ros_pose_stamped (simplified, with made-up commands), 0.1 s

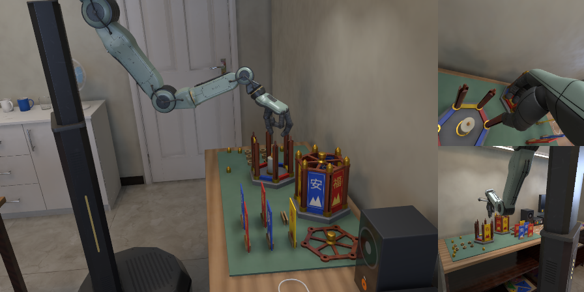R 653 -342 255, 1 -1 -100, 62 -78 1, 34, tips 19 30 148, 31 83 150, 8 83 150, -13 48 80. Base. Camera -105 -1520 774, 36 85 -38, 91 -41 -7
pose: {position: {x: 0.6535, y: -0.3419, z: 0.2554}, orientation: {x: 0.944, y: 0.329, z: 0.000, w: 0.007}}
gripper: {position: 0.0340}
thumb: {thumb_x: 0.0191, thumb_y: 0.0297, thumb_z: 0.1483}
index: {index_x: 0.0309, index_y: 0.0826, index_z: 0.1500}
middle: {middle_x: 0.0082, middle_y: 0.0830, middle_z: 0.1498}
ring: {ring_x: -0.0133, ring_y: 0.0484, ring_z: 0.0796}
base: {forward: 0.0000, left: 0.0000, turn_left: 0.000}

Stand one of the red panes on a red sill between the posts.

pose: {position: {x: 0.6498, y: -0.3419, z: 0.2580}, orientation: {x: 0.944, y: 0.328, z: 0.001, w: 0.008}}
gripper: {position: 0.0346}
thumb: {thumb_x: 0.0192, thumb_y: 0.0288, thumb_z: 0.1487}
index: {index_x: 0.0309, index_y: 0.0831, index_z: 0.1500}
middle: {middle_x: 0.0082, middle_y: 0.0831, middle_z: 0.1498}
ring: {ring_x: -0.0133, ring_y: 0.0487, ring_z: 0.0792}
base: {forward: 0.0004, left: 0.0000, turn_left: 0.000}
